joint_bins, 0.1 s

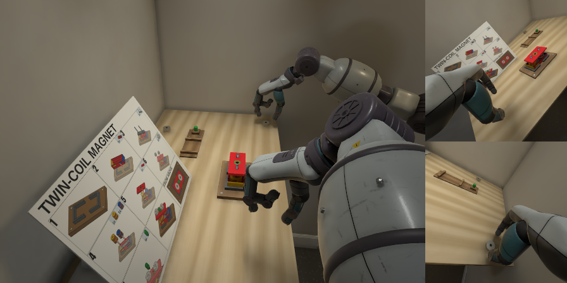R joints 12 42 18 109 38 -75 11, 585 -565 53, 0 0 -100, 98 -19 0, 26, tips 21 25 153, 22 90 155, 8 54 93. L joints 81 47 -81 137 35 -87 77, 520 59 153, 1 0 -100, -98 18 -1, 29, tips 22 -24 154, 22 -92 155, 9 -54 92. Torso joints 525. Base. Camera 523 478 570, 22 -81 -54, -96 -27 0

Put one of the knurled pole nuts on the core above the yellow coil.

128 127 127 127 127 130 128 56 128 128 128 128 128 128 128 128 128 128 128 128 128 128 128 128 63 128 128 128 128 128 128 128 128 128 128 128 128 128
